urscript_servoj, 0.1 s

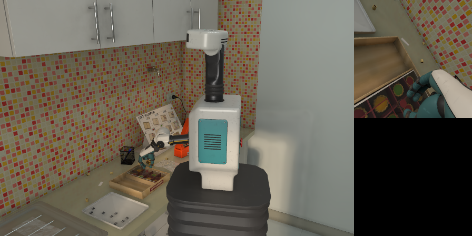R joints -10 53 95 42 -47 3, 409 -521 83, -1 -15 -99, 100 5 -2, 21, tips 15 30 124, 24 66 125, 6 66 125, -10 40 65, -21 39 59. Torso joints 438. Base. Camera -94 1020 860, 20 -94 -29, -98 -20 -2
servoj([-0.1803, 0.9201, 1.6596, 0.7255, -0.8243, 0.0493])
rq_move(199)
set_thumb([0.015, 0.030, 0.124])
set_index([0.024, 0.066, 0.125])
set_middle([0.006, 0.066, 0.125])
set_ring([-0.010, 0.040, 0.065])
set_little([-0.021, 0.039, 0.059])
set_torso([0.438])
set_base([0.000, 0.000, 0.0000])

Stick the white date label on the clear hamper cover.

servoj([-0.3477, 0.9065, 1.7615, 0.2877, -0.7165, 0.5255])
rq_move(191)
set_thumb([0.015, 0.027, 0.124])
set_index([0.024, 0.066, 0.126])
set_middle([0.006, 0.067, 0.125])
set_ring([-0.010, 0.040, 0.066])
set_little([-0.021, 0.040, 0.059])
